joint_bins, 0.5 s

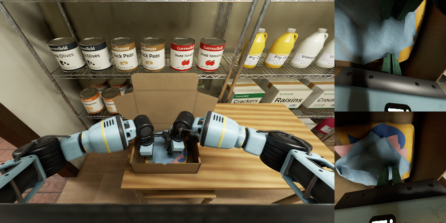R joints 69 20 -82 88 -109 74 148, 423 -10 861, -5 26 -96, -99 -13 2, 11. L joints 66 24 -81 90 68 -85 -26, 406 81 838, -12 -7 -99, -99 1 12, 3. Torso joints 511. Base. Head 0 44. Camera 104 0 1440, 72 0 -69, 0 -100 0

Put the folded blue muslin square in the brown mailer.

128 128 128 128 128 128 128 25 136 132 131 143 121 118 149 27 128 128 128 128 128 128
